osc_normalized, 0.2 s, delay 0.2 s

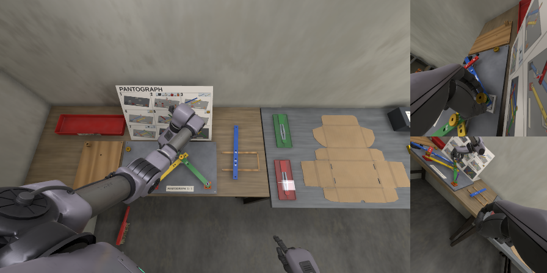R 251 -270 166, 0 0 -100, 70 71 0, 0, tips 33 78 95, 26 110 121, 5 40 64, -11 37 59, -27 36 54. L 368 363 51, -1 0 -100, 97 -24 -1, 22, tips 14 -27 124, 22 -65 126, 5 -64 126, -12 -43 56, -28 -40 51. Base. Head 35 68. Camera 207 33 939, 31 22 -93, 57 -82 0

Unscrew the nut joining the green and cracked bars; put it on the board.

[0.000, 0.000, 0.000, 0.000, 0.000, 0.000, 1.00, 0.000, 0.000, 0.000, 0.000, 0.000, 0.000, 0.000, 0.000, 0.000, 0.000, 0.000, 0.000, 0.000, 0.000, 0.000, 0.000, 0.000, 0.000, 0.001, -0.003, -0.652, 0.39, 0.001, -0.006, 0.000, 0.000, 0.000, 0.000, 0.000, 0.000, 0.000, 0.001, 0.008, 0.024, 0.001, 0.005, 0.021, 0.000, 0.000, 0.000, 0.000, 0.000]
